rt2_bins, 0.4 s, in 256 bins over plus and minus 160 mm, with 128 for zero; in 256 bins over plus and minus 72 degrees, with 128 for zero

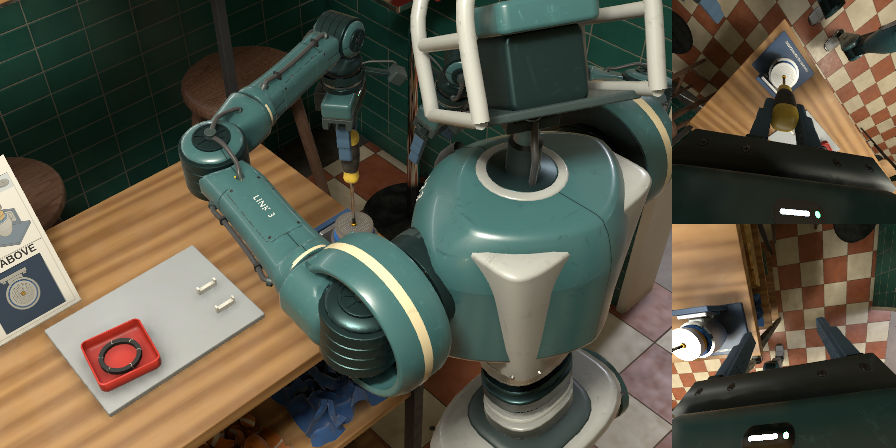R 447 -300 190, 28 3 -96, 8 -100 0, 86. L 438 -90 307, -2 -1 -100, -58 81 0, 29. Base. Camera -403 612 1172, 57 -45 -69, -66 -75 -5

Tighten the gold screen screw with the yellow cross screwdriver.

0 128 128 128 128 128 128 56 128 127 128 128 128 45 254 128 128 128
